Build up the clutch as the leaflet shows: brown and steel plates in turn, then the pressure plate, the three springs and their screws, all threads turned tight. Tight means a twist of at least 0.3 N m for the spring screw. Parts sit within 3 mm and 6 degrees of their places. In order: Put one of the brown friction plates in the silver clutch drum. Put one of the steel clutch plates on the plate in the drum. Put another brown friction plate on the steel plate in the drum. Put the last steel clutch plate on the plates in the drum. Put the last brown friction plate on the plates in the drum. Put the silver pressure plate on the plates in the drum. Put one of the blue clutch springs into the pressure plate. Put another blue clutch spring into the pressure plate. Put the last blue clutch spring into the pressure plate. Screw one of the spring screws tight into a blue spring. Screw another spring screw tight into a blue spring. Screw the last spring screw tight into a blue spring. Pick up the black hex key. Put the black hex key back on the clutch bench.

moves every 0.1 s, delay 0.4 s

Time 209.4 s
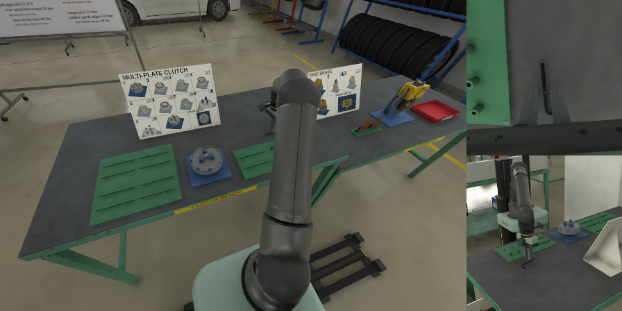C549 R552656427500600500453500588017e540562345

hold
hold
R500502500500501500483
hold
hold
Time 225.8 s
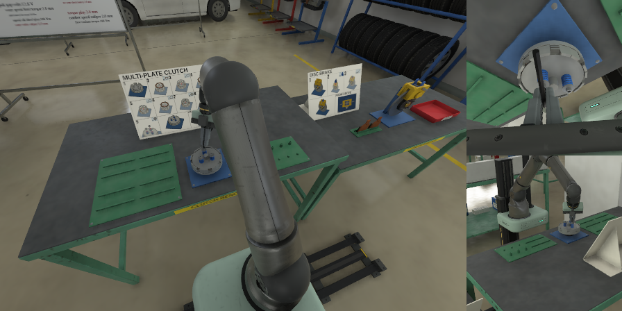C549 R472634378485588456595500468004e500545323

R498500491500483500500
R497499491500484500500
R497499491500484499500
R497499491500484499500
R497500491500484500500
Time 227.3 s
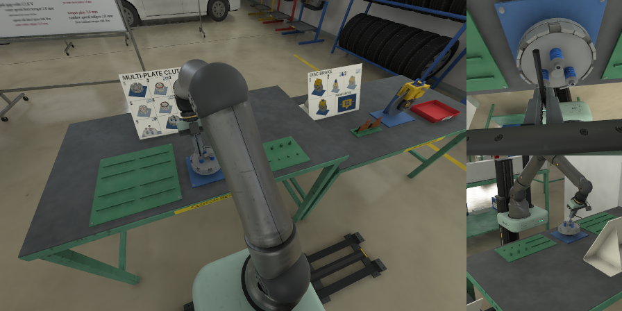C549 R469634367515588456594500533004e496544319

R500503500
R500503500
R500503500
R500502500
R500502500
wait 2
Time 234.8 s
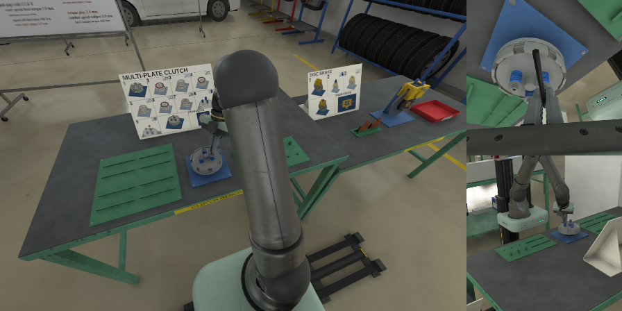C549 R480635370476588459587500450004e507539317

hold
R500500500500496500500
R500500500500492500500
R500498500500493500500
R500494500500496500500
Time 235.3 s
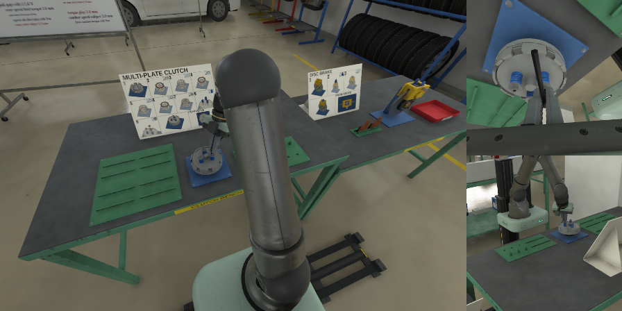C549 R480635370474588461583500445005e507538316

R502486501500497499500
R504481502500496499500
R510485506500492497500
R517492510500487496500
R520496513499483495500
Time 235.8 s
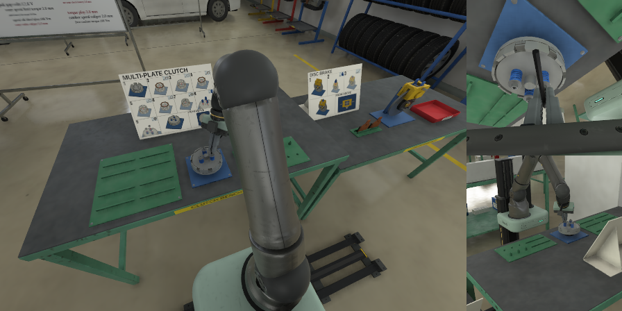C549 R480634370478588459588500453004e507539317

R522496513499482494500
R522496514500483494500
R522495514500483494500
R522495514500482494500
R522495514500482494500
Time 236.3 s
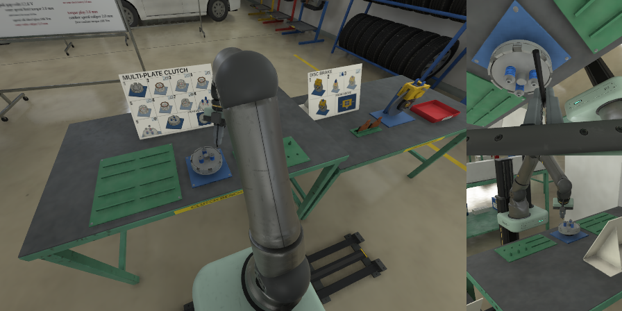C549 R487627374491589455595495471004e506540319

R522495514500482494500
R522496515500482494500
R521495515500482494500
R521495515500483494500
R521498515501483494500
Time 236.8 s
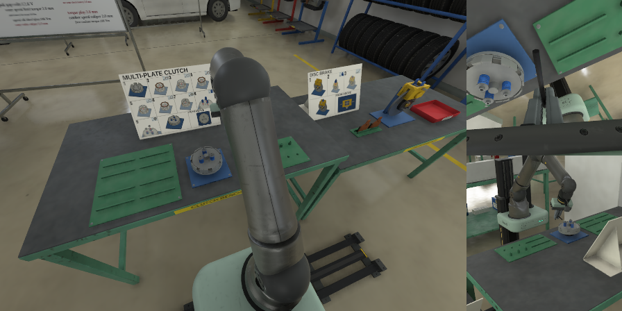C549 R499625382516589456599484504004e505544324

R521501516502482495500
R521503516503482495500
R521504517503482495500
R520503517503482495500
R520503516503482495500
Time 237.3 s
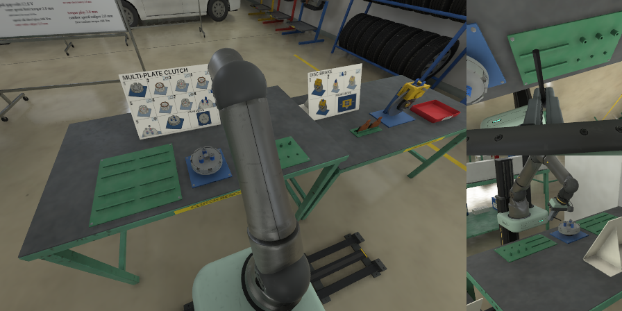C549 R511623391539586466589473536004e504546326

R520504517504482496500
R520505517505483497500
R519505517505483497500
R519506517505482497500
R519506517505482497500
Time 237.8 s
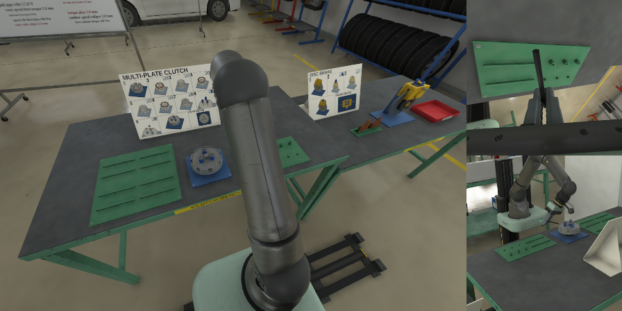C549 R523624400555582487569463562004e505544324

R519506517505482497500
R518507518505482497500
R518508518505483498500
R517508517506483499500
R517509517506482499500
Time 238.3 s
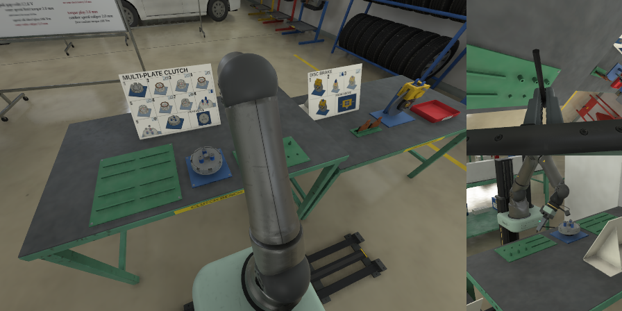C549 R534628410560579514543454578004e508541321

R517509517506482499500
R517509517506482500500
R517510517506482500500
R516512517506483500500
R513514514505485501500
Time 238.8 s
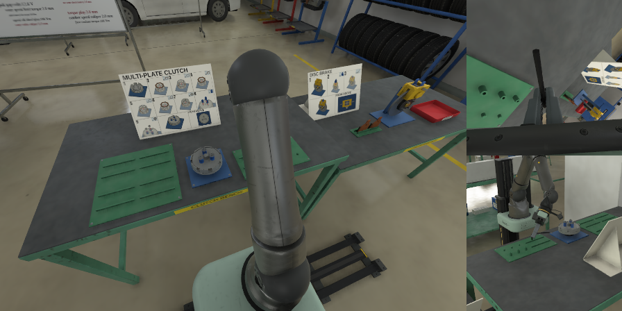C549 R543632420554574541513445582004e512539320

R511514511503487501500e464521516
R511513511503487501500e454531520
R511511514505485501500e462537524
R513511515506485501500e481535526
R511514513505487501500e495529525
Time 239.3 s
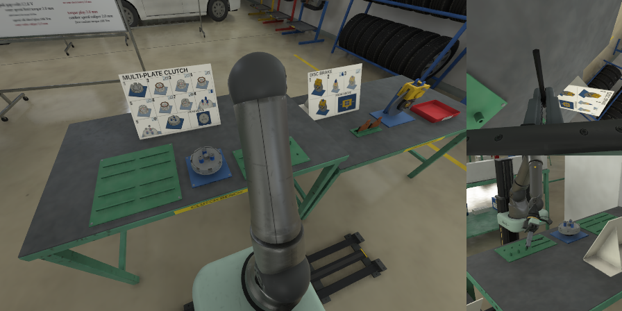C549 R552639429537568563487436576004e511542323

R509517509504490501500
R505520505502494501500
R502522502501497500500
R500519500
R500515500
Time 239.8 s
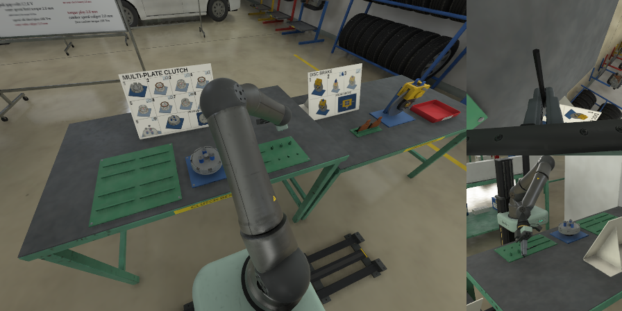C549 R558646435517564575470431566004e496559336

hold
R500502500
R500500499
hold
hold
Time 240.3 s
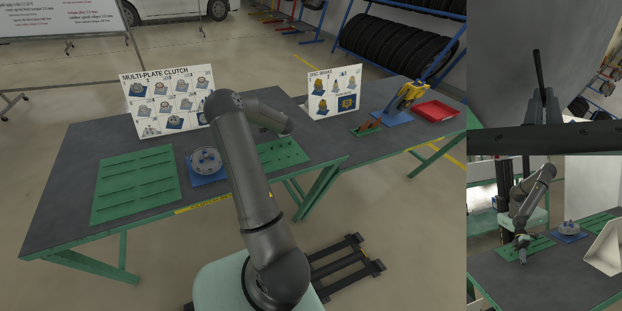C549 R560656437512562577466429562004e496568343

R500500500500500500515
hold
hold
hold
hold
hold
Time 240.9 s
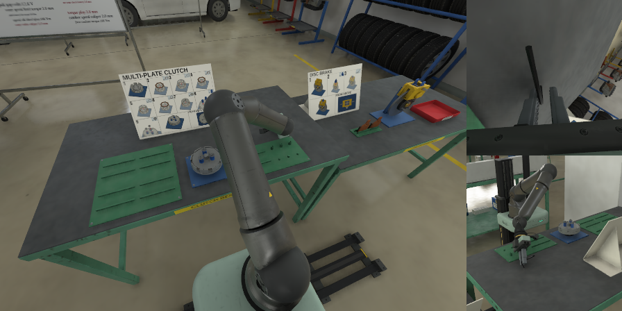C549 R560657437512562577466429562020e496569343

R498494490
R496487478
R495480470
R495476469e494472474
R495470474e498470472
R496466481e504468470
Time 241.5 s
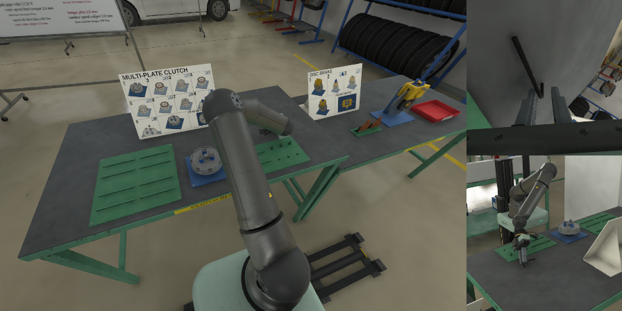C549 R559655433512562577466429562019e495567342

R498467487e508471471
R499471489e509475474
R498477492e508480478
R499482494e507485483
R499491497e504492491
